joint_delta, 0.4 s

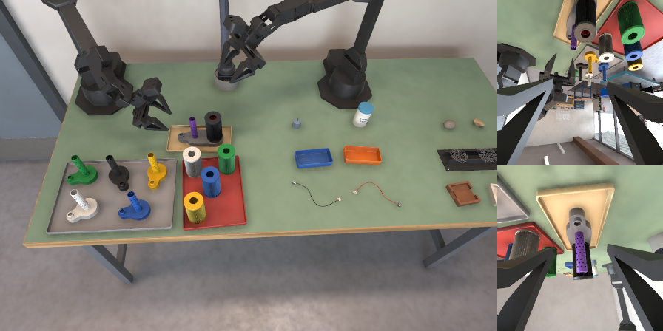R joints 31 -8 135 57 42 -94, 285 -197 904, 3 68 -73, -100 7 3, 66. L joints 67 0 92 -1 41 1, 263 3 1076, 30 -66 -69, 91 41 1, 66. Camera 1017 3 1725, -55 5 -83, 6 100 3

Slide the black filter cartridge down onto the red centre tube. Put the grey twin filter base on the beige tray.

R490455471432548575500
